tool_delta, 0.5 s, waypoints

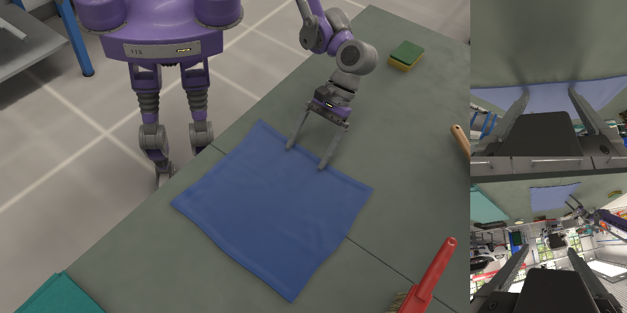R -330 398 599, 83 36 -42, 53 -30 80, 80. L 174 729 562, -37 82 -44, 76 0 -65, 80. Camera 1607, 1 80 60, 100 -1 0

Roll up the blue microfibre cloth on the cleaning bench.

R500500500 L585486431500501500500
